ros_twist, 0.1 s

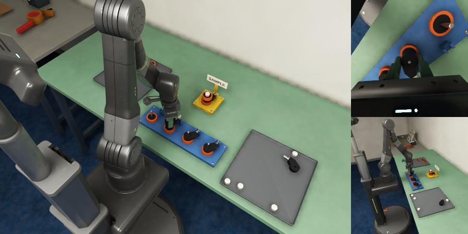R 344 -1 73, 0 0 -100, 66 75 0, 37. Base. Camera -233 -420 982, 52 35 -78, 57 -82 1

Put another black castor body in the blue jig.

twist: {linear: {x: -0.003, y: -0.003, z: -0.068}, angular: {x: 0.00, y: 0.00, z: 0.00}}
gripper: {position: 0.024}
cmd_vel: {linear: {x: 0.000, y: 0.000}, angular: {z: 0.00}}
